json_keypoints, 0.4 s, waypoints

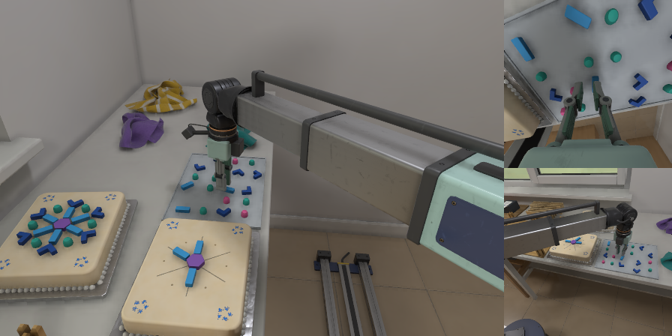R 841 72 43, 0 1 -100, 65 -76 -1, 17. Base. Camera 208 379 538, 72 -44 -54, -51 -86 3
{"arm": {"points": [841.7, 71.3, 163.5, 829.1, 86.2, 43.6, 853.5, 57.7, 43.4]}, "base": [0.0, 0.0, 0.000]}

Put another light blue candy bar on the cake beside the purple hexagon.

{"arm": {"points": [842.2, 61.8, 162.5, 830.7, 76.5, 42.5, 854.9, 47.8, 42.5]}}
